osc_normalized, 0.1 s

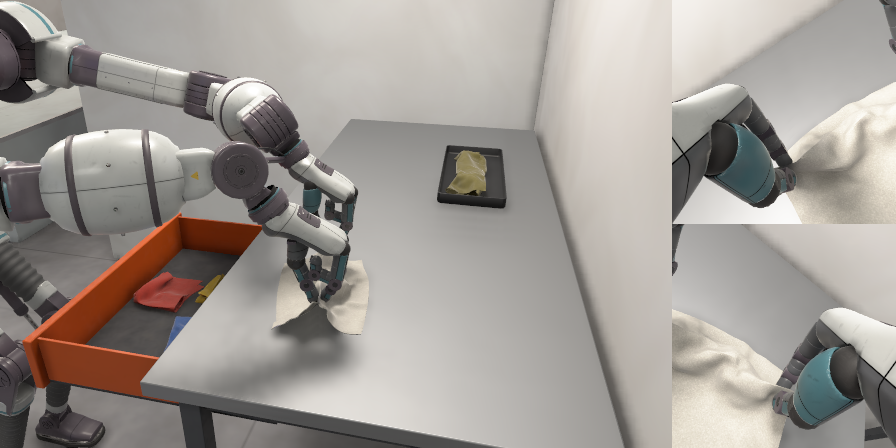R 973 -243 929, -1 1 -100, 99 15 -1, 0, tips 22 49 152, 25 69 153, 9 56 79. L 944 -52 930, 0 -1 -100, -99 -14 0, 0, tips 22 -48 152, 25 -68 153, 9 -56 78. Base. Camera 1188 -982 1435, -22 87 -44, 97 24 0

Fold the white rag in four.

[0.002, 0.001, 0.003, 0.000, 0.000, 0.000, 1.00, 0.000, 0.000, 0.000, 0.000, 0.000, 0.000, 0.000, 0.000, 0.000, 0.000, 0.000, 0.000, 0.000, 0.000, 0.000, 1.00, 0.000, 0.000, 0.000, 0.000, 0.000, 0.000, 0.000, 0.000, 0.000, 0.000, 0.000, 0.000]
